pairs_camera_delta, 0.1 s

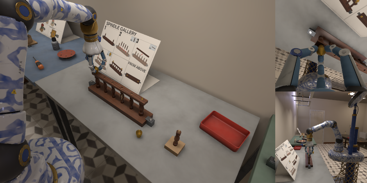R -209 -116 869, -2 77 63, 78 41 -47, 20, tips 0 -18 146, 16 10 146, -16 8 146. Base. Camera 616, 3 -77 -64

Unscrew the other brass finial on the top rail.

position x=+0 y=-1 z=+1 rotation rx=+0.5 ry=-23.4 rz=-18.8 grip=-15 thumb thumb_x=+0 thumb_y=+13 thumb_z=-6 index index_x=-17 index_y=-11 index_z=-10 middle middle_x=+21 middle_y=-10 middle_z=-11 | base forward=+0 left=+0 turn_left=+0.0
